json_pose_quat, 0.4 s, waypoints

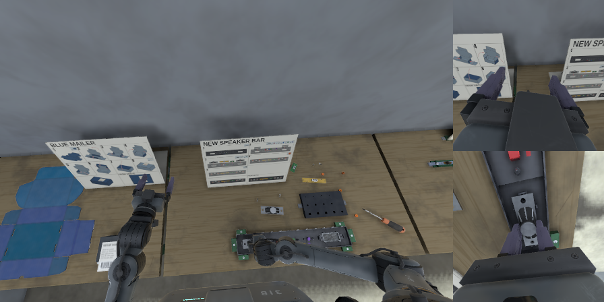R 86 -137 42, 0 0 -100, -100 0 0, 32. L 370 252 312, 89 -6 -46, -15 -98 -15, 94. Base. Head -4 68. Camera 217 -4 945, 37 -3 -93, -7 -100 0
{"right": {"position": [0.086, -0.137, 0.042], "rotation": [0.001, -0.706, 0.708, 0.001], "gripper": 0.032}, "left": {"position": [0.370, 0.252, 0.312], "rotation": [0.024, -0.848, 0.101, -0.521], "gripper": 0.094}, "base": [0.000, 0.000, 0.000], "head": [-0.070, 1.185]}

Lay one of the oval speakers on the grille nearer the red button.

{"right": {"position": [0.086, -0.137, 0.043], "rotation": [0.000, -0.707, 0.708, 0.000], "gripper": 0.047}, "left": {"position": [0.371, 0.252, 0.312]}}
